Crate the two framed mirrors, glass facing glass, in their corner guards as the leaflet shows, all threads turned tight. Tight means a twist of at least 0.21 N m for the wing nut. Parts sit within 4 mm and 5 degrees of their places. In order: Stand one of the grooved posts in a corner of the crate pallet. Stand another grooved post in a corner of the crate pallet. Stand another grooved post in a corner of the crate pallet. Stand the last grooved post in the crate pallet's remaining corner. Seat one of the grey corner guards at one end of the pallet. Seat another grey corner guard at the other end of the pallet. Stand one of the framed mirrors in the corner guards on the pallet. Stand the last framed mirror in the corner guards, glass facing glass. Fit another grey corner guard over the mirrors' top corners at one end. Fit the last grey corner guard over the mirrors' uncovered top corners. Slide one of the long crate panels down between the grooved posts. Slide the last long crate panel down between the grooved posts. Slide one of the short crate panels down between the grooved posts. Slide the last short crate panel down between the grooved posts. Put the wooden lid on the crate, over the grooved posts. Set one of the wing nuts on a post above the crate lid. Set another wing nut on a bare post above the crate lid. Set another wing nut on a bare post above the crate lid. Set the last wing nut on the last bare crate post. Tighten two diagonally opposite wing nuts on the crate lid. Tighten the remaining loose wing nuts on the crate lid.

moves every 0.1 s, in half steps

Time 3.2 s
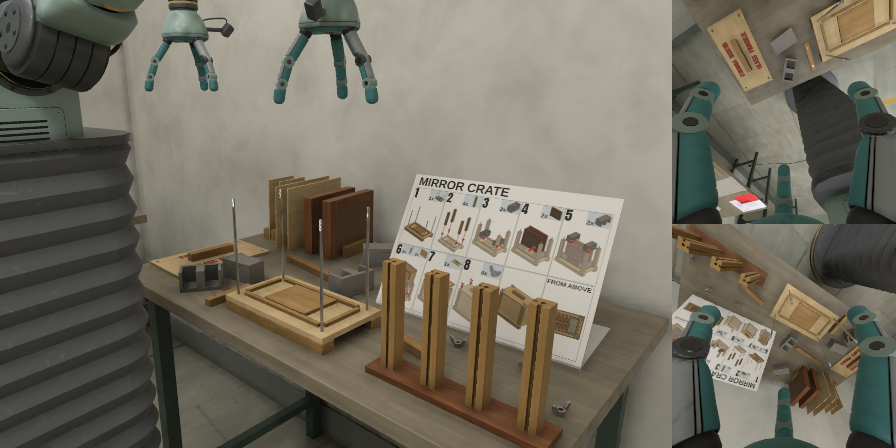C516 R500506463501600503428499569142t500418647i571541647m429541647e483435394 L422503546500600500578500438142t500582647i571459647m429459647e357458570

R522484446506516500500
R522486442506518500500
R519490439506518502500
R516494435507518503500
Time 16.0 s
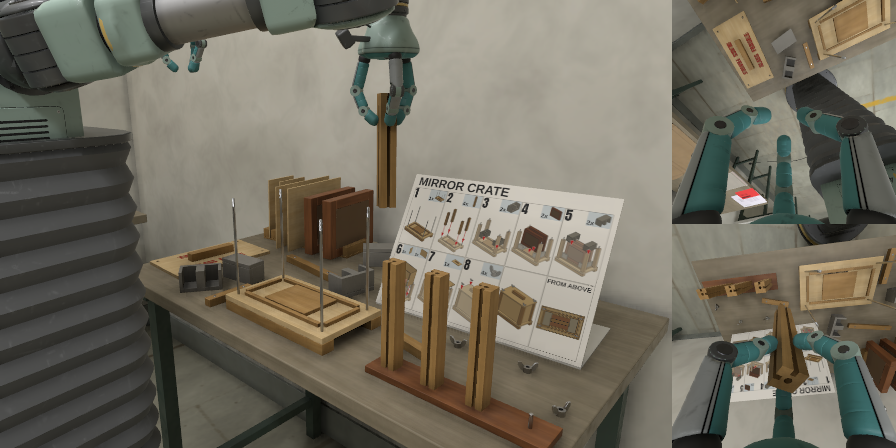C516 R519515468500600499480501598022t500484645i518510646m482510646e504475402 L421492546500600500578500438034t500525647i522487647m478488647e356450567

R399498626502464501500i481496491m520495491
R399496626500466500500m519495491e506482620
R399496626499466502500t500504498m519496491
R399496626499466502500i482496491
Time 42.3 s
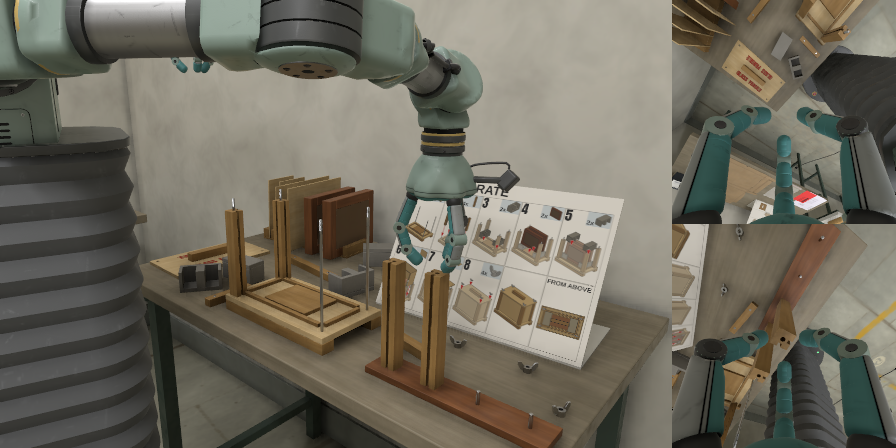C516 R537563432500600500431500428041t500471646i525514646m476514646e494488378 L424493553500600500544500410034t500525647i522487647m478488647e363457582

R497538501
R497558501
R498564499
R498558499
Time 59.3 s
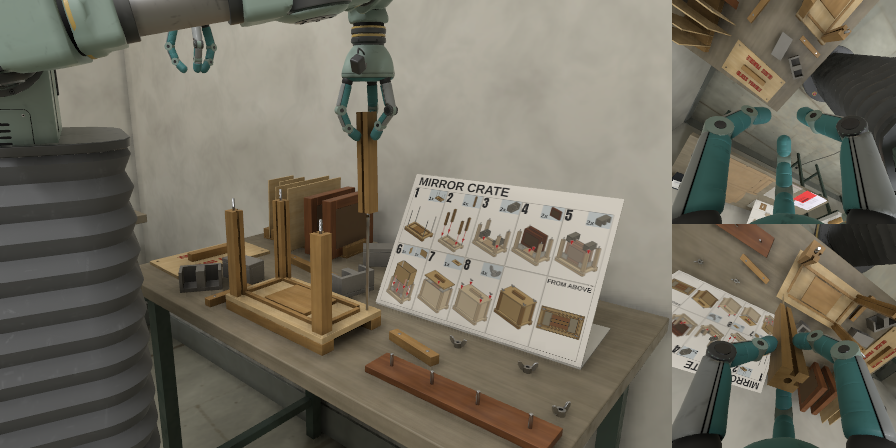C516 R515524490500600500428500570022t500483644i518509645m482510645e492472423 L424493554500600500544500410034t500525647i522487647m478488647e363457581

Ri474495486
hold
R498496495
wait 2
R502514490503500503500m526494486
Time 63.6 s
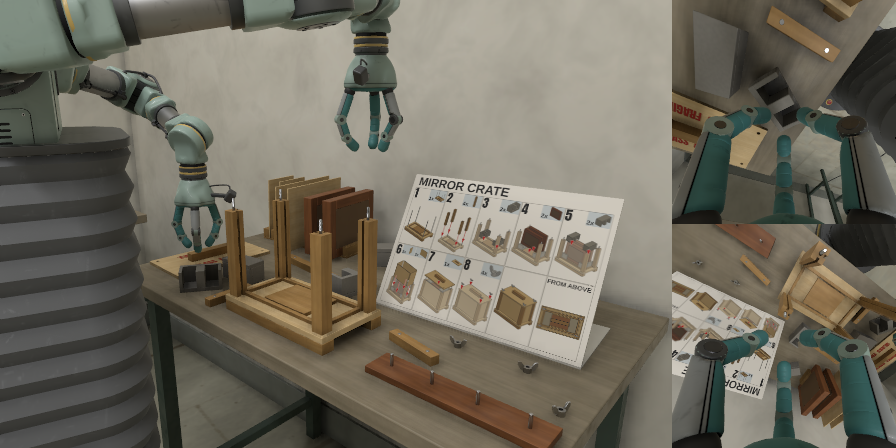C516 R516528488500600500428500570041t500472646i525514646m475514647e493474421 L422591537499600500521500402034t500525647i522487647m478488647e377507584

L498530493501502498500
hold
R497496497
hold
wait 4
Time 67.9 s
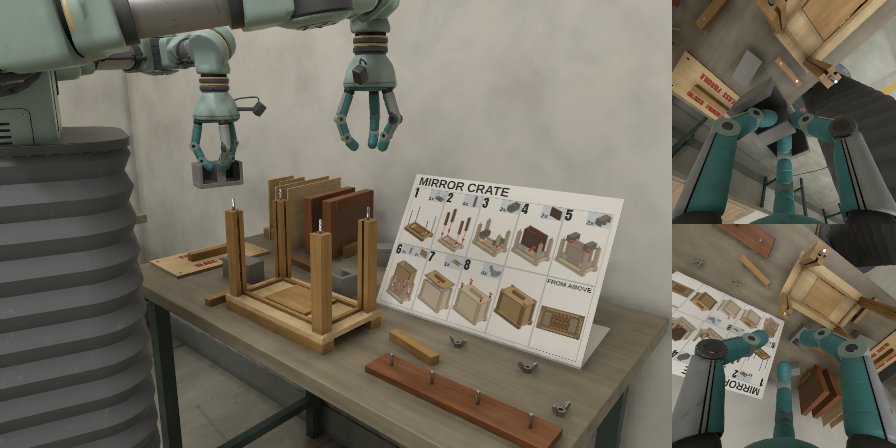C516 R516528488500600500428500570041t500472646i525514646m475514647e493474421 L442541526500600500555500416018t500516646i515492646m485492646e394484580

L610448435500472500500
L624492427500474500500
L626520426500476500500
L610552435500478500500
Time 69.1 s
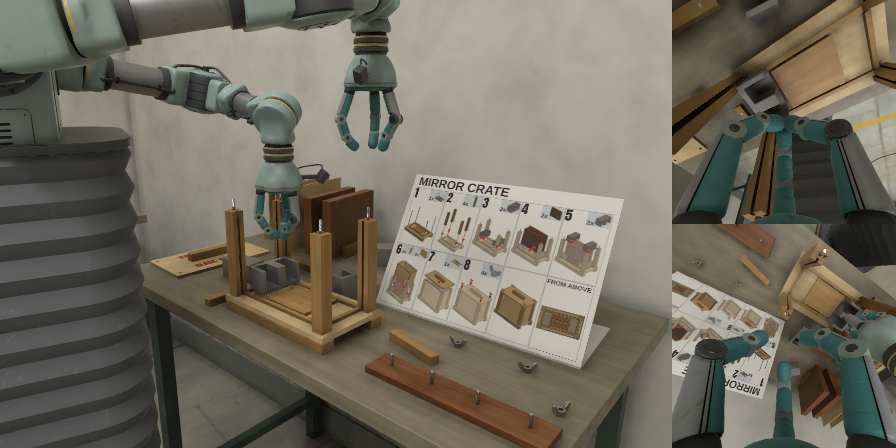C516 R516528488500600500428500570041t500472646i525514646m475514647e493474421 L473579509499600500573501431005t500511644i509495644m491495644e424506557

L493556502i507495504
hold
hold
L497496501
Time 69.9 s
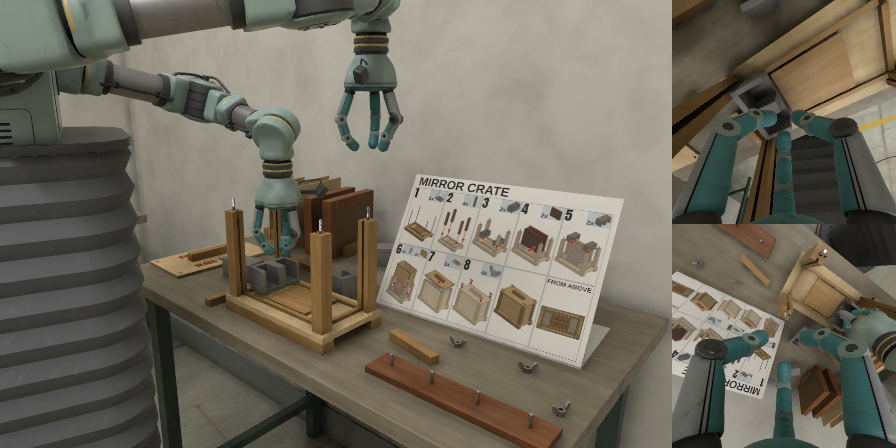C516 R516528488500600500428500570041t500472646i525514646m475514647e493474421 L472584509499600500572501431023t500520647i517490646m483490647e423510557

L490526520500506500500m495497500
L488530521
L489534517500504500500
L492534510
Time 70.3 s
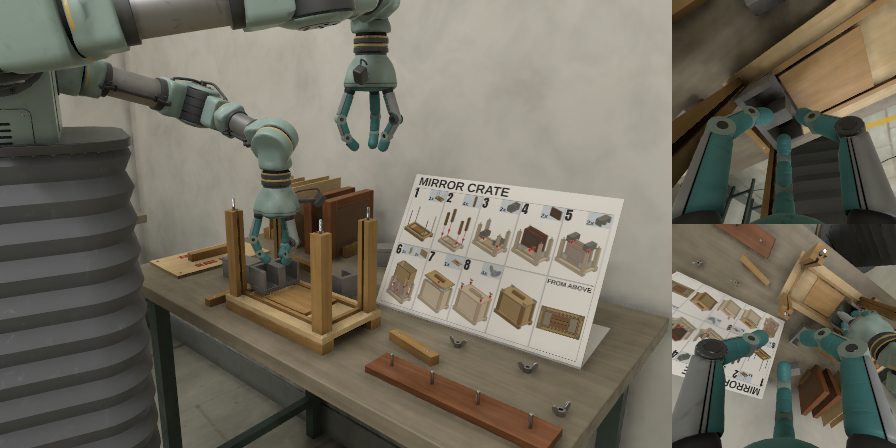C516 R516528488500600500428500570041t500472646i525514646m475514647e493474421 L471590513499600500570500429031t500523647i520489646m480488647e420513559

L496534505
L497530501
L498522499
hold
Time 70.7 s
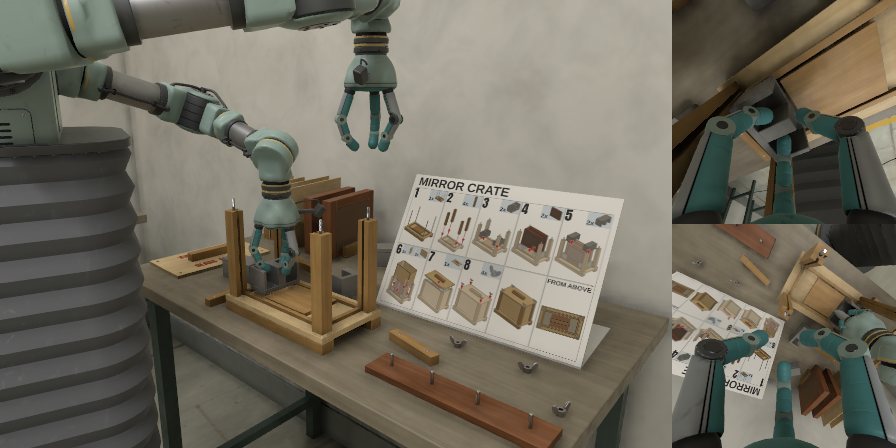C516 R516528488500600500428500570041t500472646i525514646m475514647e493474421 L471595513499600500570501429031t500523647i520489646m480488647e420517558

hold
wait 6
Lt500494500i496502500m505503500
hold
Lt500494500i496502500m505503500
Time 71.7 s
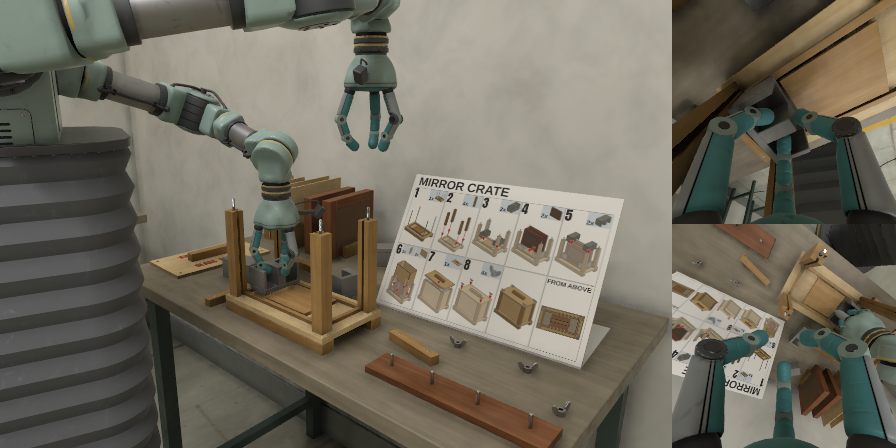C516 R516528488500600500428500570041t500472646i525514646m475514647e493474421 L471596513499600500570500429024t500519647i518490647m482490647e420517558

Lt500498499i498501499m502501499
Lt500494497i493504497m508505496
Lt500489495i487508493m514508492
Lt500487494i484509491m517510491
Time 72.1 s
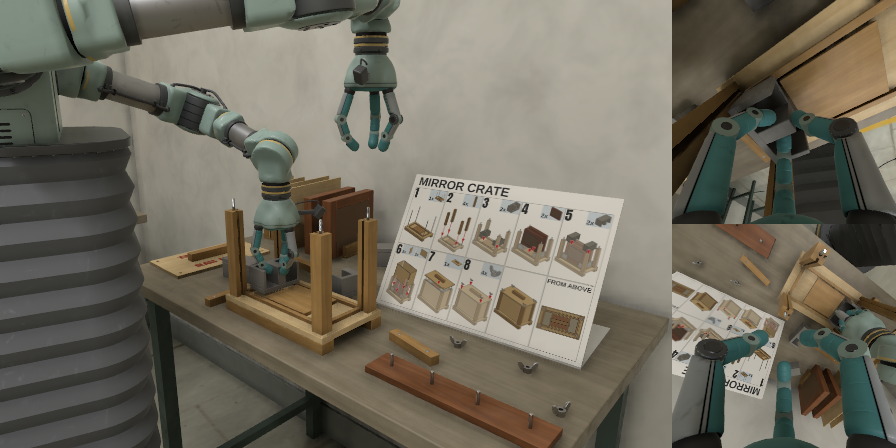C516 R516528488500600500428500570041t500472646i525514646m475514647e493474421 L471596513499600500570500429020t500517646i516491646m485491646e420517558

L500492494m515509491
L502488490500498500500
L500486483500494500500
L496490483500492500500m515508492
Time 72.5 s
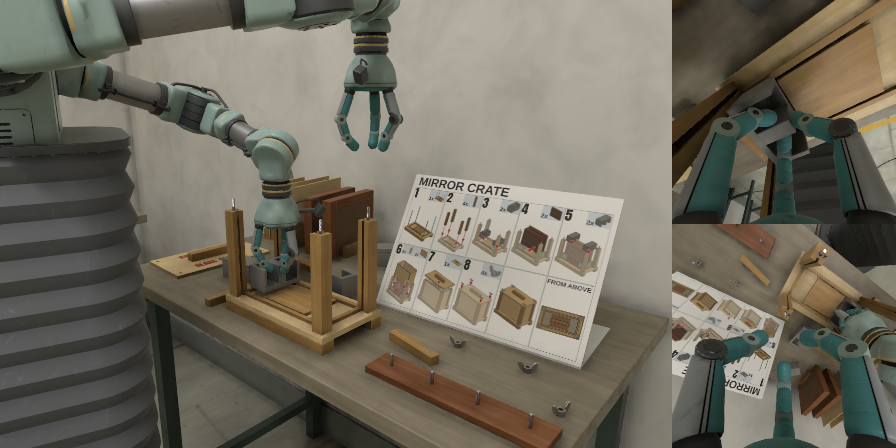C516 R516528488500600500428500570041t500472646i525514646m475514647e493474421 L471595512499600500571500429018t500516646i516491646m485492646e420517557

L494492487
hold
hold
L498498499
hold
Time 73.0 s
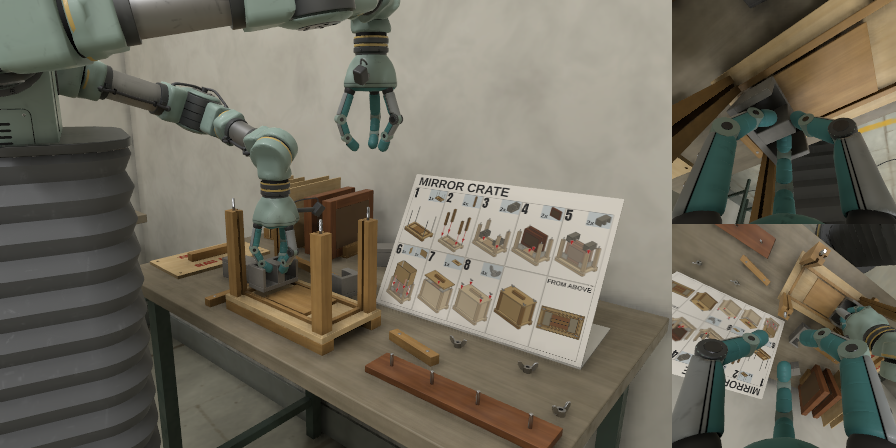C516 R516528488500600500428500570041t500472646i525514646m475514647e493474421 L470594511499600500573500431018t500516646i516491646m485492646e421517557

hold
L496502500
L495506502500498500500
L495510502
L496510500
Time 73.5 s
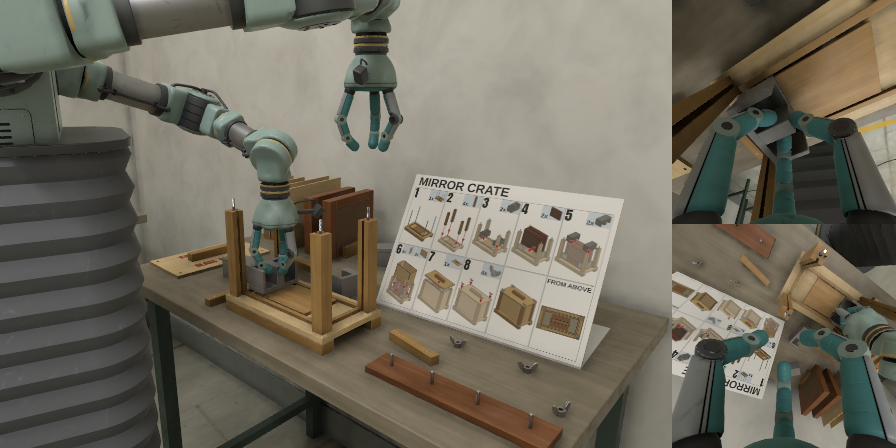C516 R516528488500600500428500570041t500472646i525514646m475514647e493474421 L470595511499600500573500432018t500516646i516491646m485492646e420517557

L496510499
L496510499
L498510499
L498510499
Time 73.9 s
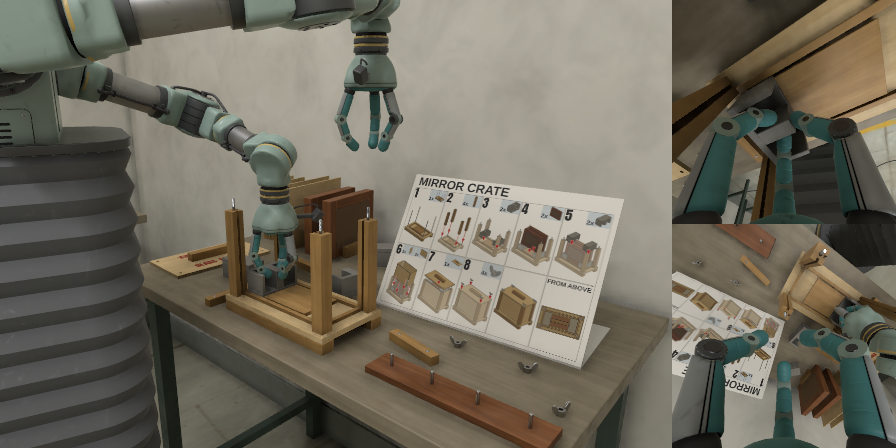C516 R516528488500600500428500570041t500472646i525514646m475514647e493474421 L470598511499600500573501432018t500516646i516491646m485492646e420519557

L498508499
hold
L498496499
hold
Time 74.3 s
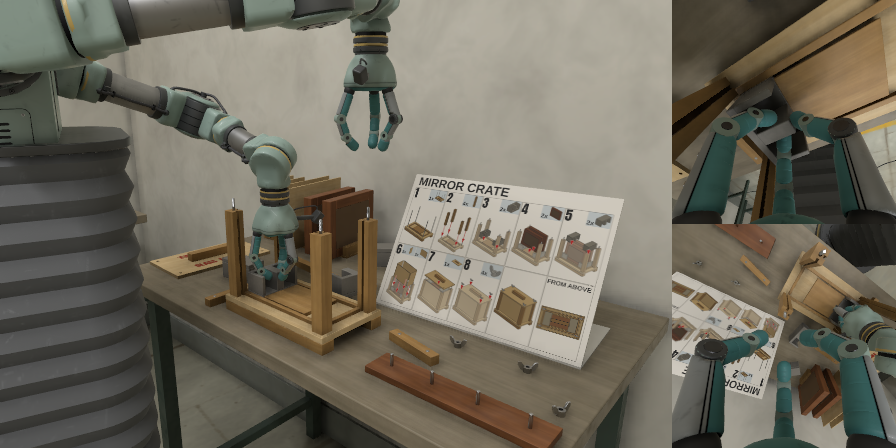C516 R516528488500600500428500570041t500472646i525514646m475514647e493474421 L470598511499600500573500432018t500516646i516491645m485492646e420519556

hold
hold
hold
hold
Lt500494497i492504496m508504496
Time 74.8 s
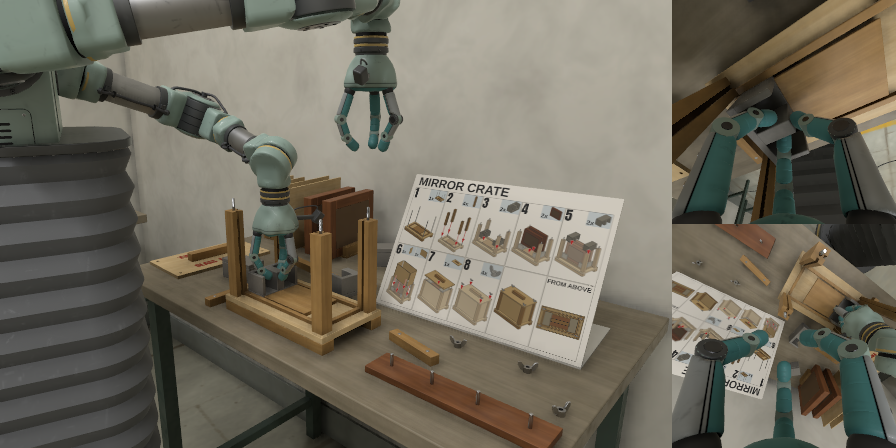C516 R516528488500600500428500569041t500472646i525514646m475514647e493474421 L470598511499600500573500432019t500517646i516491646m485491646e420519556

Lt500499500i499500500m501500500
L498498499t500502500i501499500m499499500
Lt500503500i502499500m498499500
hold
Li501499500m499499500
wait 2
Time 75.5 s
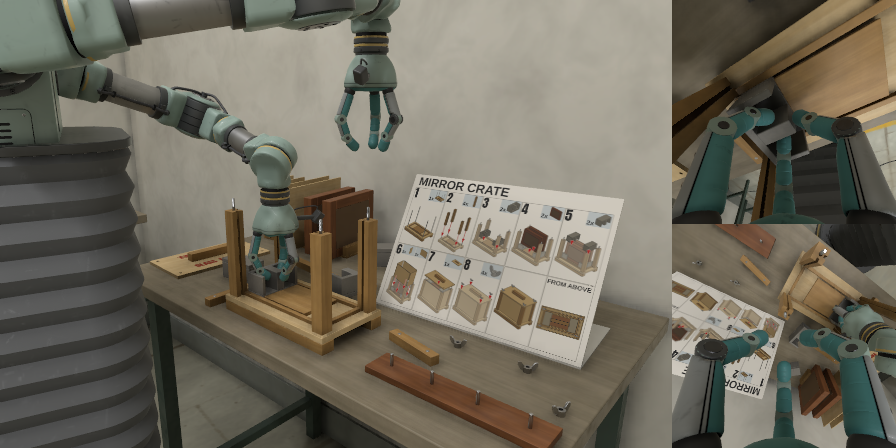C516 R516528488500600500428500570041t500472646i525514646m475514647e493474421 L470598511499600500573501432025t500519646i518490646m482490646e420519556

L498486499i499501500
L499466497
L505440493t500502500i500501500m499500500
L512414485i500499500
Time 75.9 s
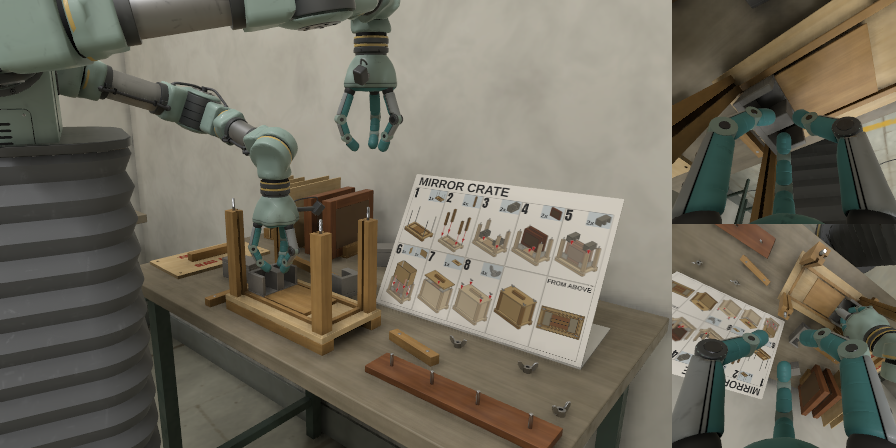C516 R516528488500600500428500570041t500472646i525514646m475514647e493474421 L471592511499600500573500432025t500520646i518490646m482490646e421516557

L513394483i501499500m499499500
L509378486t500501500m499499500
L500370494500500500500
L498366499t500501501i501499501
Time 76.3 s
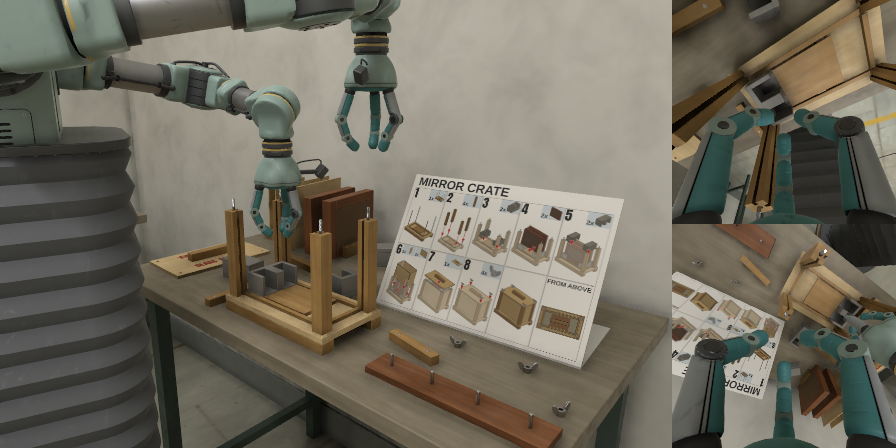C516 R517528488500600500428500570041t500472646i525514646m475514647e493474421 L473571509500600500573500432027t500522646i519489646m481489646e424503558

L495366509500502500500
L494366521500504500500
L492384548500506500500
L491416584500508500500
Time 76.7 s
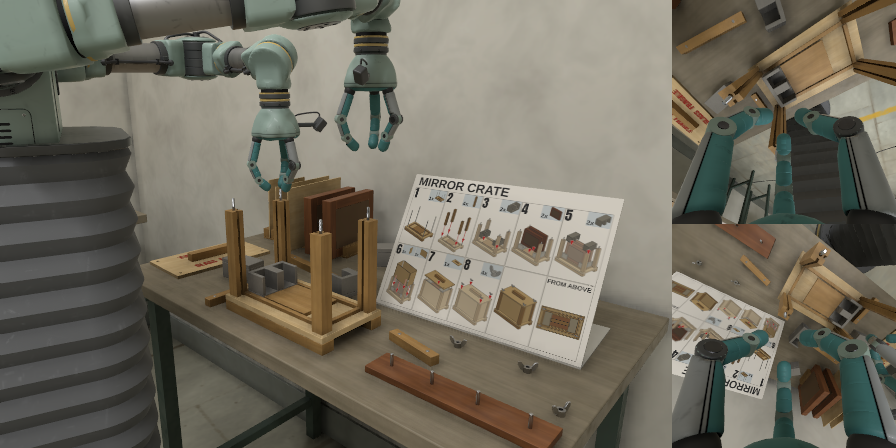C516 R516528488500600500428500569041t500472646i525514646m475514647e493474421 L472549514500600500571500430029t500522647i520489647m481489646e422488562

L491472603500510500500
L490528599500510500500e450520543
L491562576500510500500
L493566547
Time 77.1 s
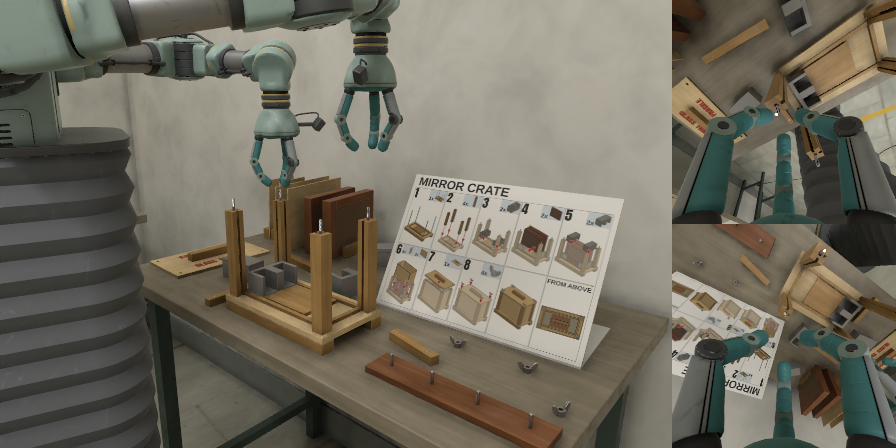C516 R516528488500600500428500570041t500472646i525514646m475514647e493474421 L471553530500600499567499426029t500522647i520489647m481489646e413488569

L497546525502504501500
hold
hold
L500498496501500498500
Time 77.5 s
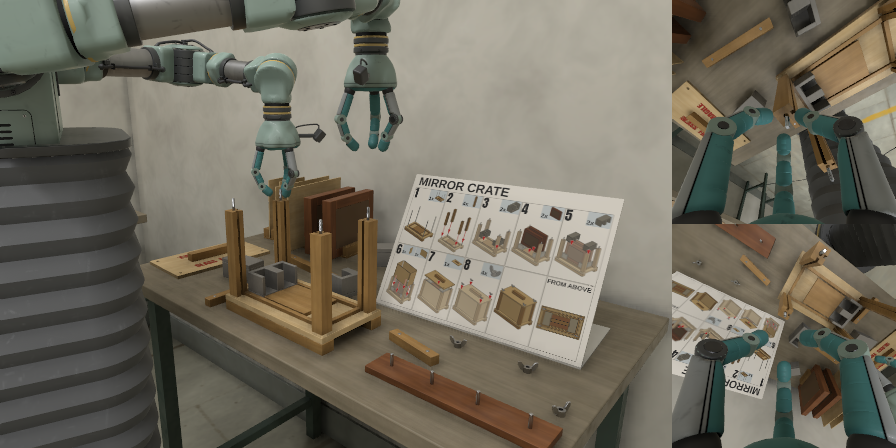C516 R516528488500600500428500570041t500472646i525514646m475514647e493474421 L470558533500600500566500425029t500522647i520489647m481489646e411491570

L499498497
hold
hold
L497516497500492500500t500507500i506497500m494497500
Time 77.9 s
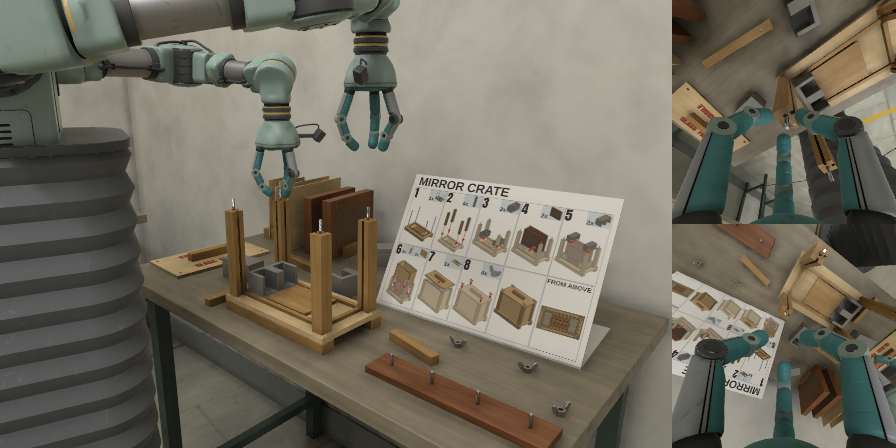C516 R516528488500600500428500570041t500472646i525514646m475514647e493474421 L471558533501600500566500425029t500523647i520489647m481489646e411491571

L497536497500484500500
L497556497
L499564497
L499558497
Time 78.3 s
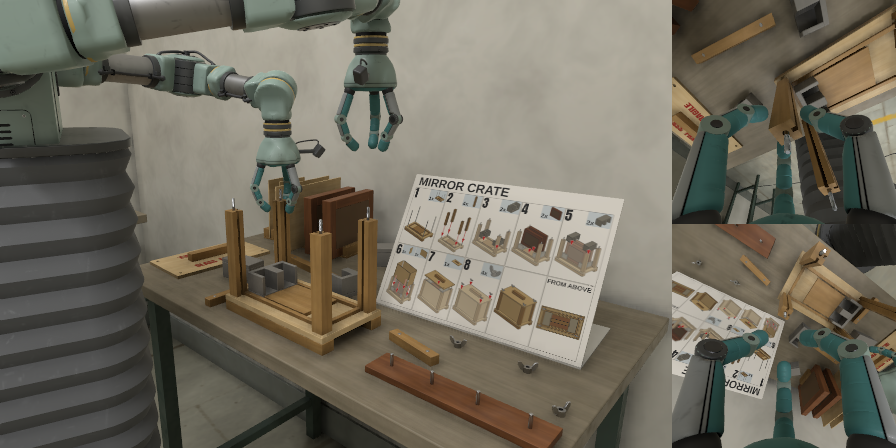C516 R516528488500600500428500570041t500472646i525514646m475514647e493474421 L471568532500600500571500430042t500529647i525486647m475486646e411497570

L499546497
L499526497
hold
hold
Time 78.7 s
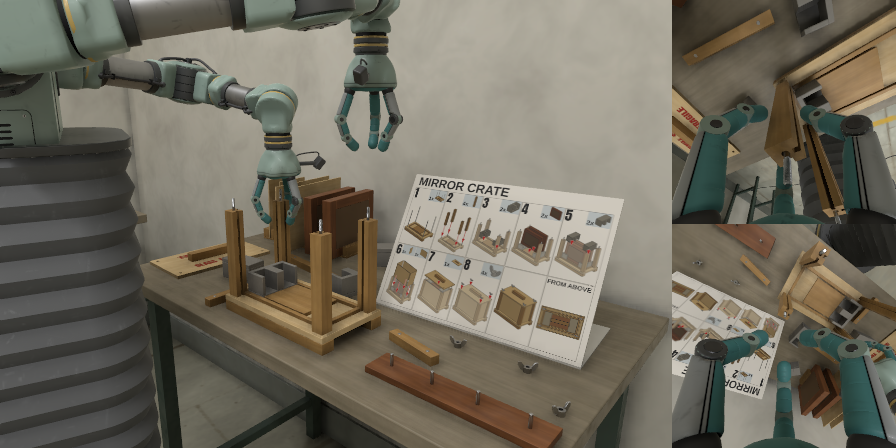C516 R516528488500600500428500569041t500472646i525514646m475514647e493474421 L471573532500600500571500430042t500529647i525486647m475486646e412501569

hold
Lt500495500i496502500m503502500
Lt500494500i495503500m504502500
Lt500494500m504502500
Lt500495500i495503500m504502500
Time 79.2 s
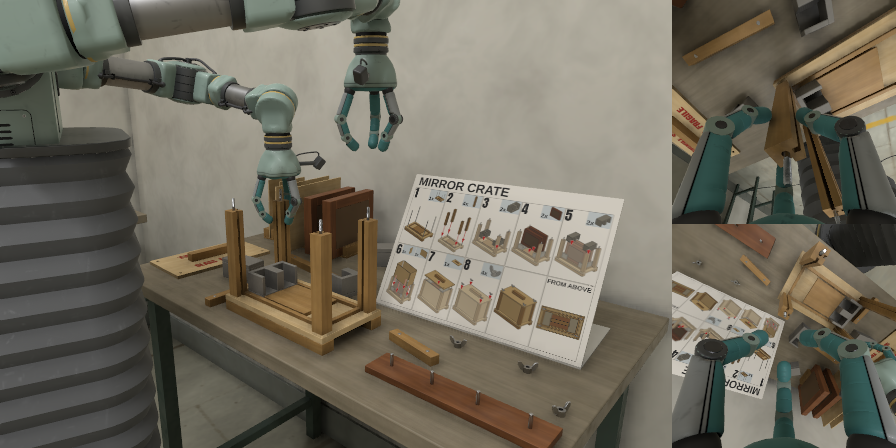C516 R516528488500600500428500570041t500472646i525514646m475514647e493474421 L471573532500600500571500430032t500523647i521488647m479488646e412501569

Li496502500m504502500
Lt500496499i496502499m503502499
Lt500492496i489506494m510506495
Lt500487493i483510490m516509491
Lt500488495i485509492m515508493
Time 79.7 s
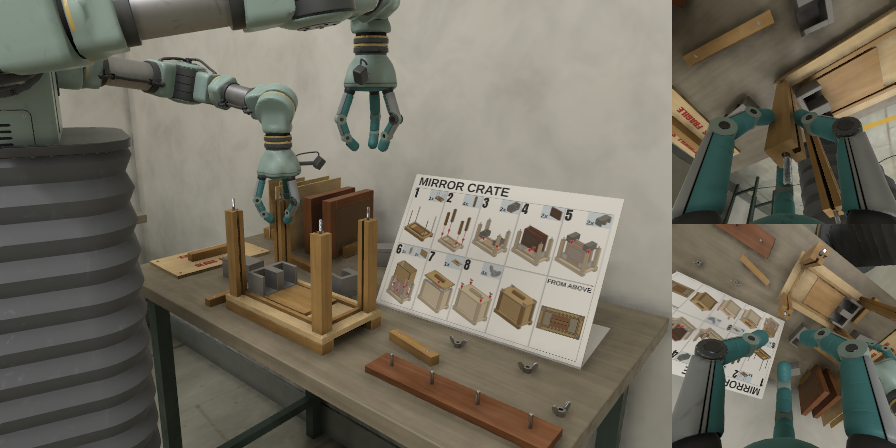C516 R516528488500600500428500570041t500472646i525514646m475514647e493474421 L471573532500600500571500430025t500520646i518490646m481490646e412501569

Lt500486494i482509491m518509491
L496496499t500484492i479510488m521511488
Li478510488m522511488
L496496499500498500500m521510489
L496498499t500486493i479510489m520509489
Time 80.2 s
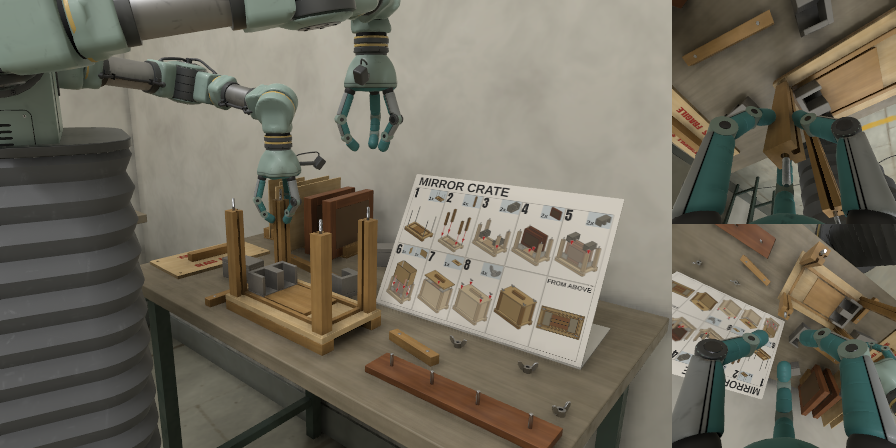C516 R516528488500600500428500570041t500472646i525514646m475514647e493474421 L471573532501600500571500430023t500518645i518491645m482491645e412501569

L496500499500496500500
hold
hold
Li480509489m520508490
hold
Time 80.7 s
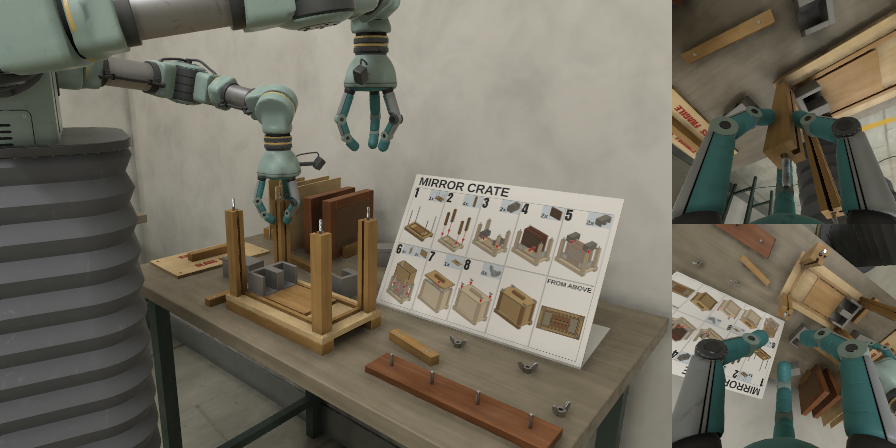C516 R516528488500600500428500570041t500472646i525514646m475514647e493474421 L471573532500600500573500431023t500518645i518491645m482491645e412501569

hold
Lt500493497i489504496m511504496
Lt500501500i499500500m500501500
Lt500502500i501499500m499499500
L497494501t500502500i502499500m498499500
L498474499t500503500i503498500m497498500
L498446499t500505500i504497500m496496500
